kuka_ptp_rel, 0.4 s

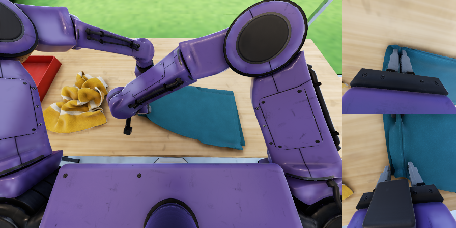R joints 126 -17 62 98 -59 -70 127, 382 128 28, 38 -6 -92, -1 -100 6, 50. L joints 128 9 32 92 -25 -59 -122, 523 106 18, 0 0 -100, -2 -100 0, 10. Torso joints 649. Base. Head 0 64. Camera 111 0 544, 44 0 -90, 0 -100 0

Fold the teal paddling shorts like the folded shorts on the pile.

R: PTP_REL {A1 0.01, A2 0.14, A3 -0.38, A4 0.40, A5 -0.40, A6 0.50, A7 0.06}
L: GRIP(5.3)
